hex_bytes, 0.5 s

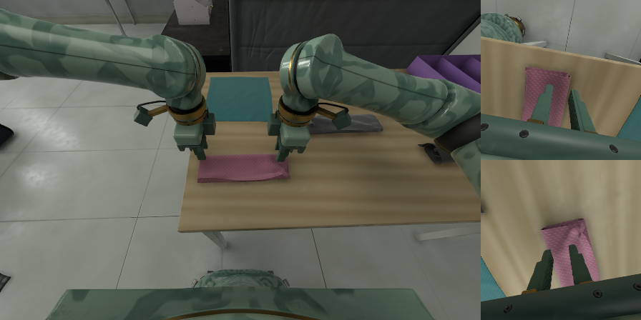R 102 340 243, -2 100 0, -3 0 -100, 25. L -99 342 249, 0 100 1, 2 -1 100, 25. Base. Head 0 57. Camera 400, 0 84 54, 100 0 0

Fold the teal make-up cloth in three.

800800800800800800C4F800800800800800800C588D18707CB800800
